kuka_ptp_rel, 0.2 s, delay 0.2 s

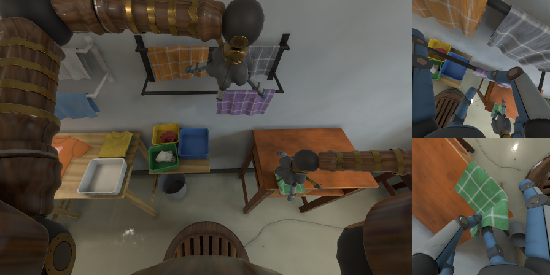R joints 75 91 -136 137 37 -65 -13, 429 -400 76, 21 -16 -96, -2 99 -17, 0, tips 0 -10 182, 116 0 177, 0 8 183, -116 0 177. L joints 19 106 -83 119 -102 94 80, 612 -71 487, 50 1 -86, 82 -33 47, 44, tips 0 32 179, 144 0 159, 0 -32 179, -146 0 157. Torso joints 406. Base. Head 0 55. Camera 110 -3 860, 58 0 -82, 0 -100 0

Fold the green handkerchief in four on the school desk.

R: PTP_REL {A1 4.75, A2 0.55, A3 0.82, A4 -3.20, A5 6.65, A6 8.13, A7 -9.34}
L: PTP_REL {A1 0.03, A2 -0.20, A3 -0.27, A4 0.10, A5 -0.28, A6 -0.16, A7 0.08}
L: GRIP(44.0)
SET_torso({t1 2.9})
